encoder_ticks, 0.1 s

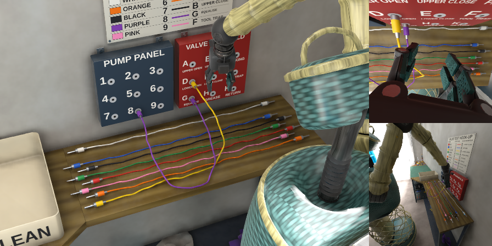R joints 152 7 8 108 -27 -37 50, 745 -221 1034, 17 -9 -98, -45 -89 0, 56. Torso joints 589. Base. Camera -369 601 2007, 65 -40 -64, -52 -86 1
3772,2132,2144,3279,1739,1623,2620,56,589,0,0,2048

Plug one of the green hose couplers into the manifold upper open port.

3783,2130,2110,3295,1763,1619,2683,56,589,0,0,2048
